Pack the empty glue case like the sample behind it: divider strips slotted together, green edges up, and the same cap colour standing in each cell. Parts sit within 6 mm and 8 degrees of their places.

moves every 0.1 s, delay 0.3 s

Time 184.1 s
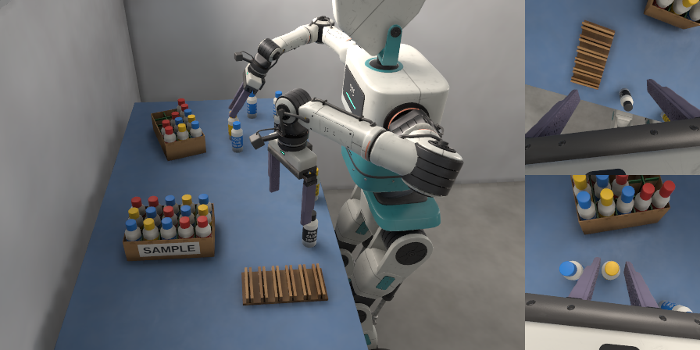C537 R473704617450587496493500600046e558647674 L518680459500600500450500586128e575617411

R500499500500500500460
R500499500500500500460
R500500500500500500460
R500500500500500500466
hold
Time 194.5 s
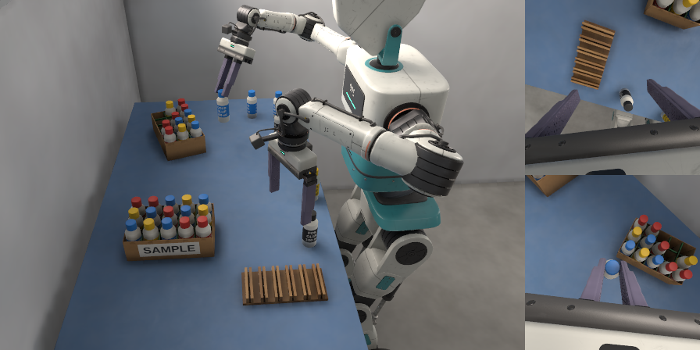C537 R464675602464587466433501574026e544642668 L518680459500600500450500586128e575617411

R451500521500512501500
R451500522500513501500
R454500521501512501500
R458500519501511502500
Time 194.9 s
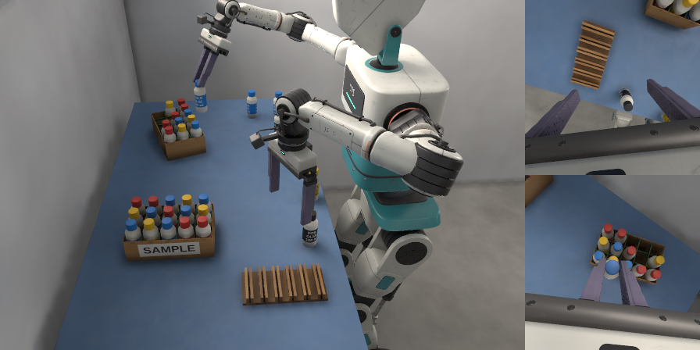C537 R443672611459587473447501585026e534640661 L518680459500600500450500586128e575617411

R467500515501509502500
R478500511501506501500
R488499506
hold
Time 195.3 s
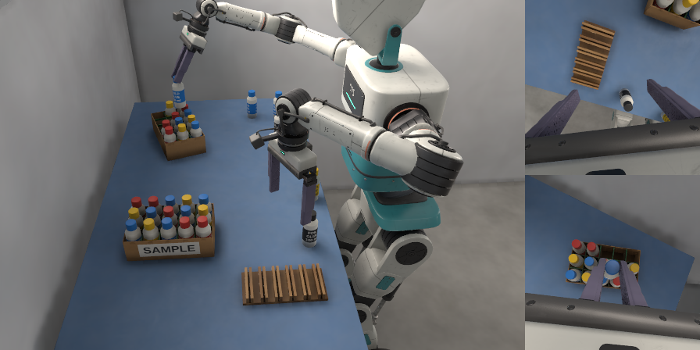C537 R423672620455587480462501593026e523638650 L518680459500600500450500586128e575617411

hold
hold
R500508499
R500517499
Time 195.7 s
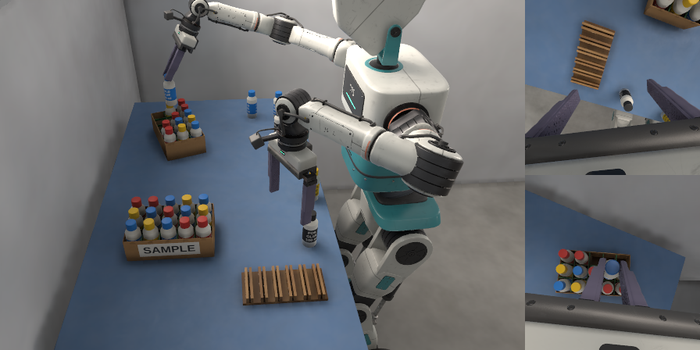C537 R417672623453587483467500594026e519637645 L518680459500600500450500586128e575617411

R500525500e505510507
R500528501e504510507
R501525500e504510506
R501519500
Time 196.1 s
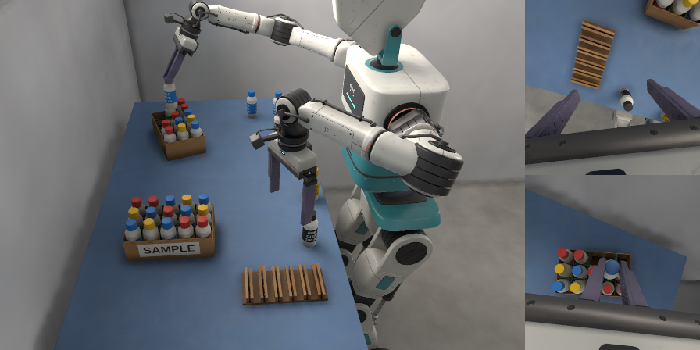C537 R417676622453587484467500594026e520639646 L518680459500600500450500586128e575617411

R500515500
R500514500
R500518500
R500524500
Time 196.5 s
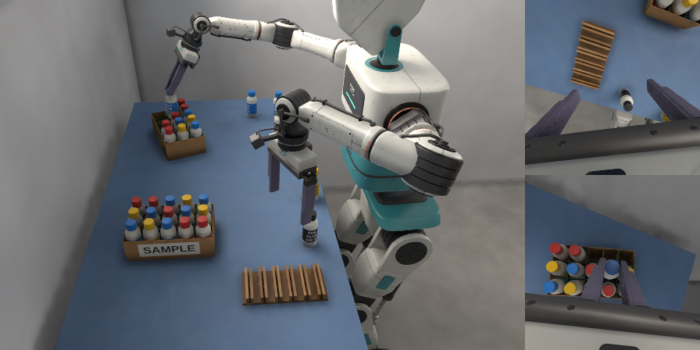C537 R417686623453587484467500594026e521643649 L518680459500600500450500586128e575617411

R500527500
R500526500
R501519500
R501512500500501500510
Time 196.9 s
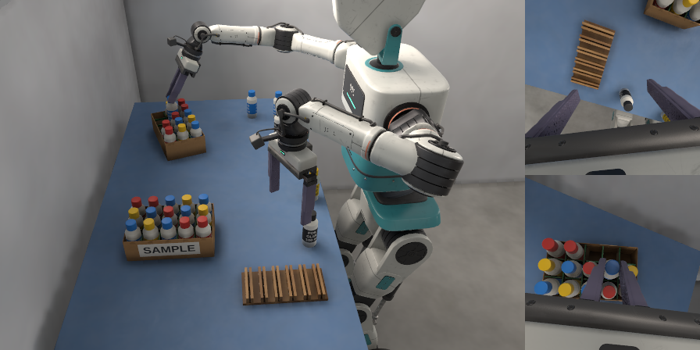C537 R417695623453587484467500594026e522647649 L518680459500600500450500586128e575617411

R500506500500501500507
hold
hold
hold
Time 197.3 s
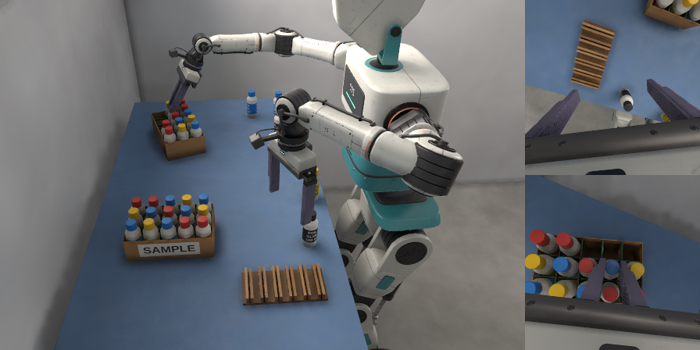C537 R417704623453587484468500595026e522650650 L518680459500600500450500586128e575617411

hold
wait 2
R500490500
R501479499500499500500
R507468494499497500500
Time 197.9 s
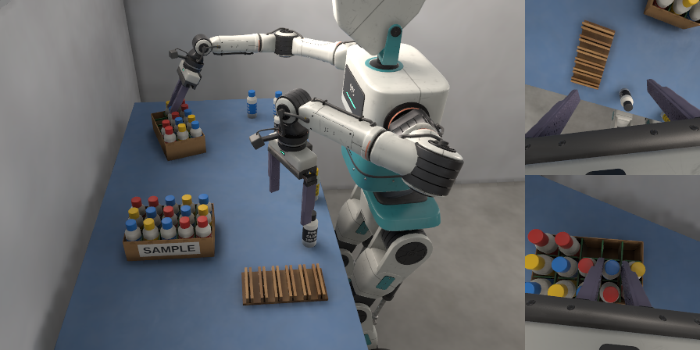C537 R417704622453587484468500595033e522650650 L518680459500600500450500586128e575617411

R515464488498493501513
R527474477498488501500
R538489468497484501500
R543498464496481500500
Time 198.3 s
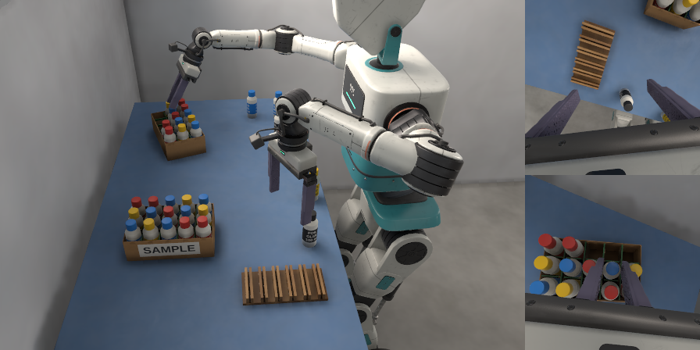C537 R418696621453586482466501594033e523647650 L518680459500600500450500586128e575617411

R543500463496481500500
R544501463496481501500
R544500463496481501500
R544500463496480500500e512502509
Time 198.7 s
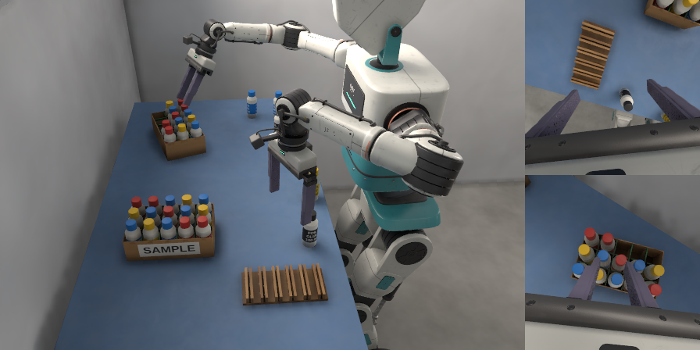C537 R433689609457585469446503584046e530647658 L518680459500600500450500586128e575617411

R544500463496480500500e511500508
R544501464496481500500
R545501464496481500500
R545500464496481500500
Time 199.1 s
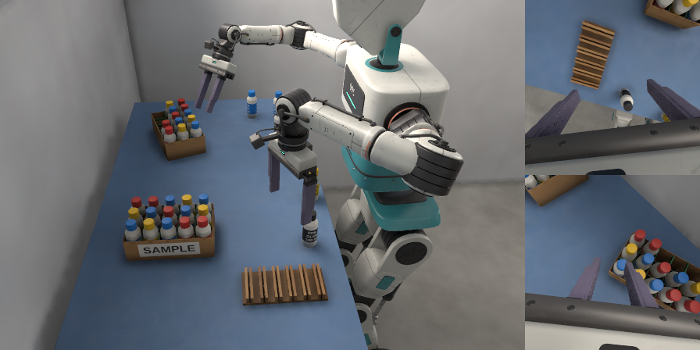C537 R453688593466582454424505565046e537649664 L518680459500600500450500586128e575617411

R545500464496481501500
R545500465496481501500
R545501466496481500500
R545501466496480500500
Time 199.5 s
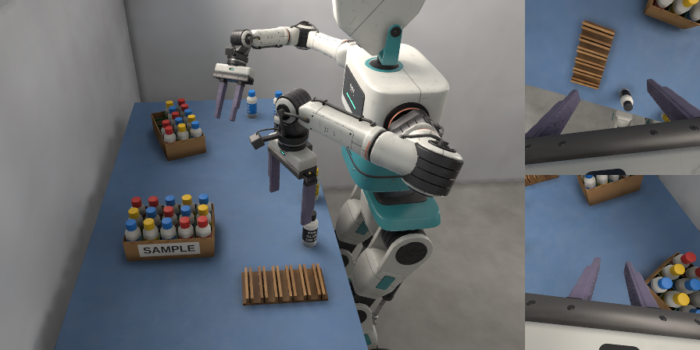C537 R472688577480579442409507541046e540650666 L518680459500600500450500586128e575617411

R545500465496480501500
R545500466496481501500
R545501466496482500500e486504489
R544502467496481500500e483504486
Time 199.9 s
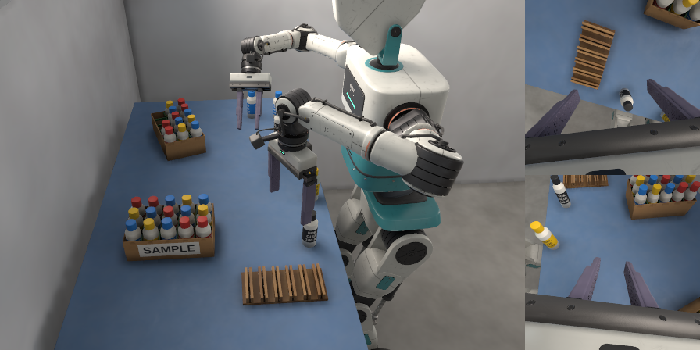C537 R492689562497575434401507512046e539652665 L518680459500600500450500586128e575617411

R544502467496481501500
R545502468496482501500
R545502468496482501500
R543504469496482501500
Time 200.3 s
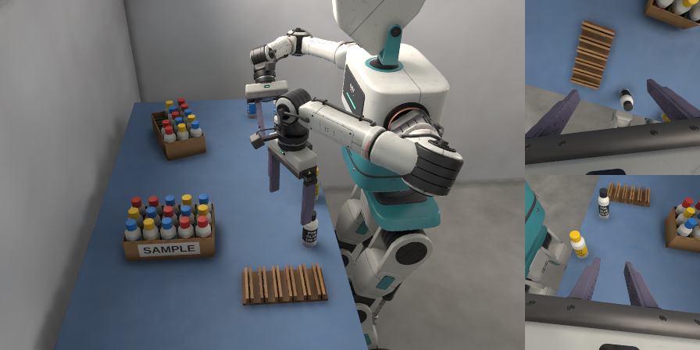C537 R512689547516572432402505483046e533654660 L518680459500600500450500586128e575617411

R540506472497483501500
R530508479498487500500
R519508486498492500500
R509505494
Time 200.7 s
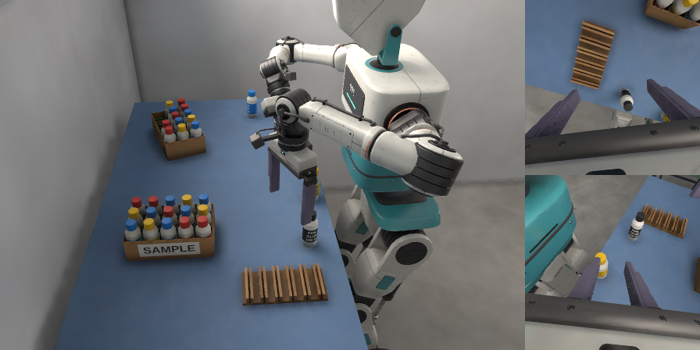C537 R532690533533568435410502456046e523659649 L518680459500600500450500586128e575617411

R503501499500499500500
R500500500
hold
R500501500
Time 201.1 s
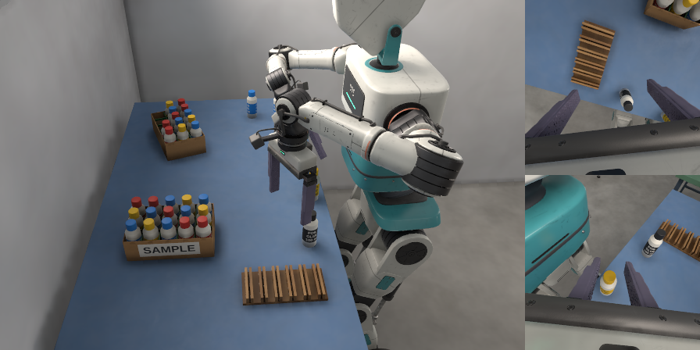C537 R542693526542567438417500444046e518662641 L518680459500600500450500586128e575617411

R500506501
R499512501
R499517500
R500519500
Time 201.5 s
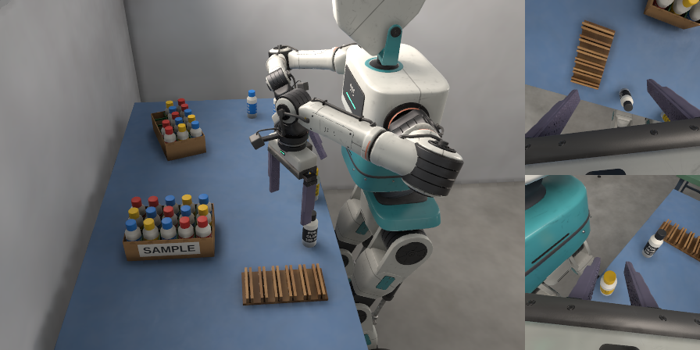C537 R542694526542567439417500444046e518662641 L518680459500600500450500586128e575617411

R500518501
R500514501
R500508500
Re500499501
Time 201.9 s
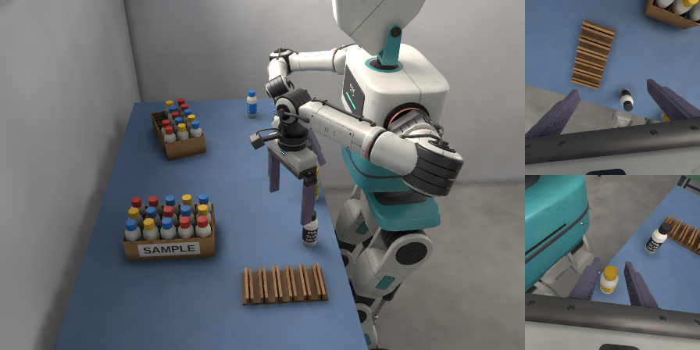C537 R541700526542567439417500444046e520666642 L518680459500600500450500586128e575617411

hold
R500500500500500500460
R500500500500500500460
R500500500500500500460
